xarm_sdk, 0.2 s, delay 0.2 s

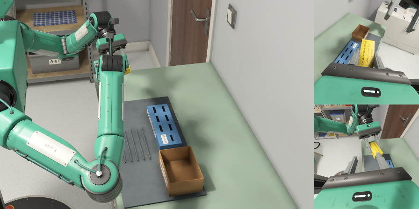R 453 6 376, 5 87 -50, 99 3 14, 60. L 499 100 305, 26 -81 -53, -95 -30 -1, 40. Base. Camera 352 -1312 1214, 16 77 -61, 98 -19 2
right.set_servo_cartesian([453.2, 6.0, 376.4, 163.8, -58.8, 105.5])
right.set_gripper_position(464)
left.set_servo_cartesian([498.7, 100.0, 304.6, -179.3, -58.3, -73.0])
left.set_gripper_position(306)
base.move(0.0, 0.0, 0.0)

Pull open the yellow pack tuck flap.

right.set_servo_cartesian([518.4, 59.2, 341.2, 207.9, -53.2, 82.2])
left.set_servo_cartesian([498.7, 140.4, 315.1, -180.0, -59.0, -70.5])
left.set_gripper_position(260)
